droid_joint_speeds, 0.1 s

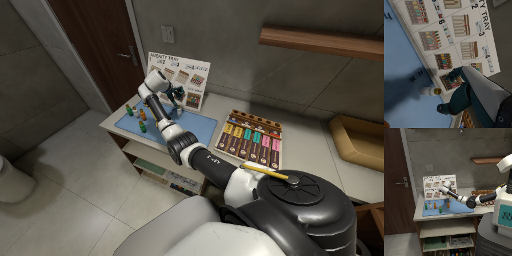R joints 54 -5 57 -43 -90 26, 631 -302 114, -24 -32 -91, 79 -62 1, 72, tips 15 5 125, 24 89 126, 6 94 126, -10 40 65, -21 39 59. Torso joints 332. Base. Head -32 47. Camera 83 -44 579, 55 -36 -76, -52 -85 2

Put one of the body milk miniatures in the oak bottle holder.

[-0.20, 0.16, 0.59, 0.61, -0.04, 0.08, 0.45, 0.000, 0.045, 0.000, 0.000, -0.026, 0.000, 0.000, -0.030, 0.000, 0.000, 0.000, 0.000, 0.000, 0.000, 0.000, 0.000, 0.000, 0.000, 0.00, 0.00, 0.00]
